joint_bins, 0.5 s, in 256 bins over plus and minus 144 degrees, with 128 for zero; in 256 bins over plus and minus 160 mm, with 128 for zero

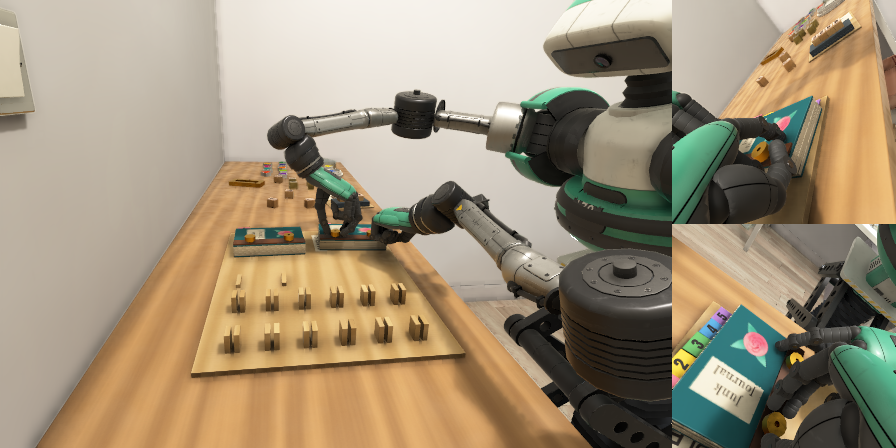R joints 113 34 -104 68 122 -113 -142, 527 -222 53, 1 1 -100, -100 5 -1, 19, tips 15 29 124, 24 62 125, 6 63 125, -10 40 66, -21 40 59. L joints 85 22 -89 116 33 -45 46, 422 -181 17, 16 -32 -93, -44 82 -36, 0, tips 33 -78 95, 29 -110 121, 5 -40 64, -10 -37 58, -22 -38 54. Torso joints 147. Base. Camera 626 559 330, -12 -94 -32, -99 11 3

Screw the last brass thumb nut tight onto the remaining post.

127 137 130 132 136 141 154 0 129 142 124 127 122 126 128 123 126 128 128 125 128 128 126 128 128 128 128 128 128 128 0 128 128 128 128 129 128 128 128 128 128 128 128 128 128 128 129 128 128 128
